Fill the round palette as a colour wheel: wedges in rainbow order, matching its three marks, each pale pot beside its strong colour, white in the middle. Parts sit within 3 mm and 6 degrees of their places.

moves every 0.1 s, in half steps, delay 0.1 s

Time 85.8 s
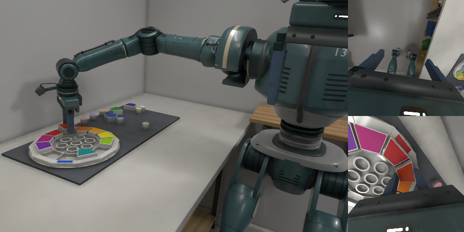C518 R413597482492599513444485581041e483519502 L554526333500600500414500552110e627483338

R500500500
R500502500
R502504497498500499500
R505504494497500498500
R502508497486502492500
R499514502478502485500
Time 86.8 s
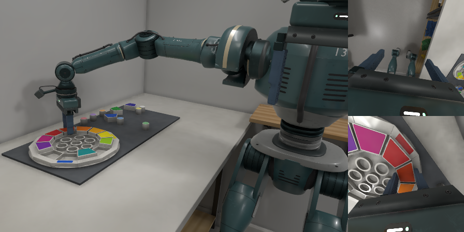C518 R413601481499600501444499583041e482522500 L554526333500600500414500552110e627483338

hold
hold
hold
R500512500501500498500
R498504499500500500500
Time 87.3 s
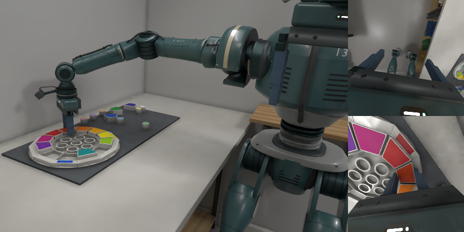C518 R413601481499600500444499583041e482523499 L554526333500600500414500552110e627483338

R498500496
R497500498500500500510
hold
R498500499
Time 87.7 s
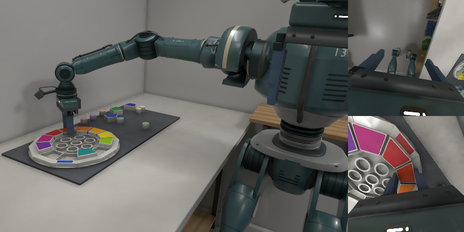C518 R413601481499600500444499583042e482522500 L554526333500600500414500552110e627483338

hold
R500496500
R500484500
R501470506500496500500
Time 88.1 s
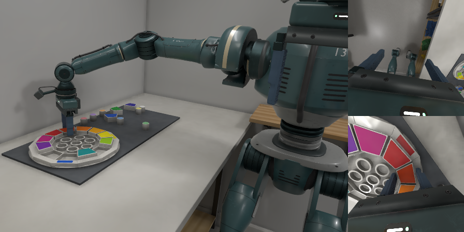C518 R413601481499600500444500583051e482522499 L554526333500600500414500552110e627483338

R510462526500484500500
R520464552500468500500
R534474586500448500500
R544486612500430500500
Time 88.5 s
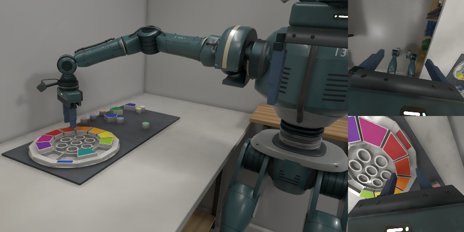C518 R415594486499600500435499576051e484516503 L554526333500600500414500552110e627483338

R549494628500420500500
R550498634498416499500
R550500634498414499500
R550500634500414500500
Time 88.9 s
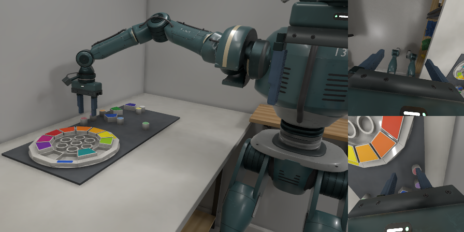C518 R424592511499600500405499531051e493506512 L554526333500600500414500552110e627483338

R550500634502414501500
R548500633502414501500
R544506622500422500500
R537512601500434500500
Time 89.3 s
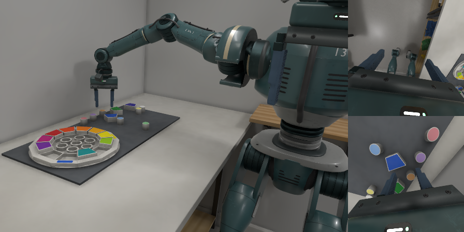C518 R435592540499600500404499471051e501507520 L554526333500600500414500552110e627483338

R525516568501454498500
R514518537503474500500
R503514512
R499508504
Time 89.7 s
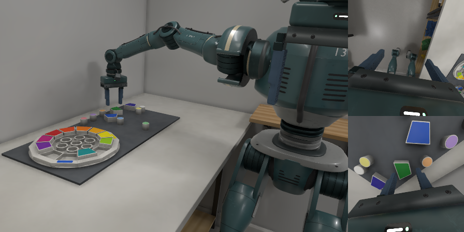C518 R441596555500600500420500441051e503514523 L554526333500600500414500552110e627483338

R500504500500500500500
hold
R500500500
hold
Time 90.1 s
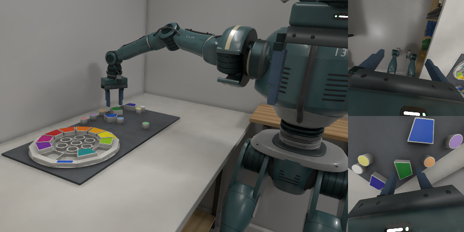C518 R441597556500600500420500440051e503515523 L554526333500600500414500552110e627483338

hold
R504504498
R508508499
R508514499
R506520499
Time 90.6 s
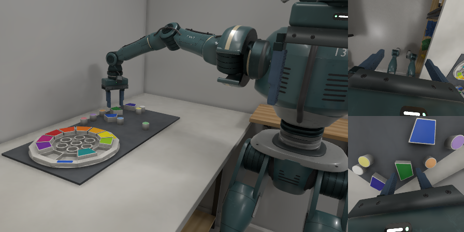C518 R442598555500600500420500440051e504515523 L554526333500600500414500552110e627483338

R503524500
R500520500500500500460
R498512499500500500460
R500504500500500500460
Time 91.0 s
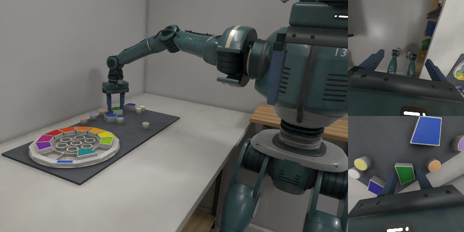C518 R443602555500600500420500440046e503517524 L554526333500600500414500552110e627483338

R500500500500500500460
R500500500500500500490
R500500500500500500490
R500500500500500500490
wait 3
R500480500
R500460497
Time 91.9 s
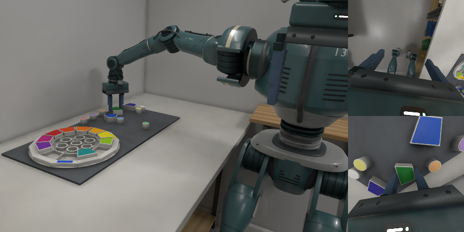C518 R443602555500600500420500440041e503517523 L554526333500600500414500552110e627483338

R502450484500504500500
R504454463500510497500
R506468431498522496500
R508482399498530496500e507442491
